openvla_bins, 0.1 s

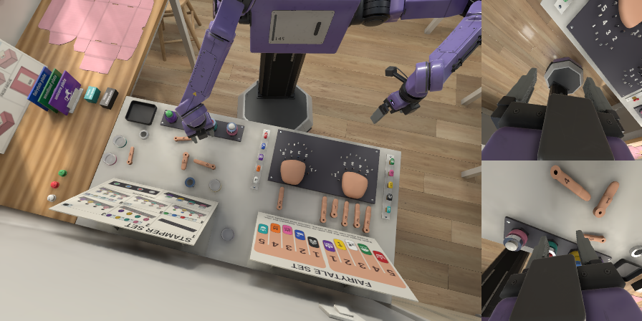R -140 -92 978, 3 28 96, -93 37 -8, 55. L 501 -160 890, 3 29 96, -93 37 -9, 94. Base. Camera 984, -3 -29 -96

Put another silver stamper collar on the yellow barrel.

123 142 126 128 117 90 151 128 128 128 128 128 128 255 128 128 128
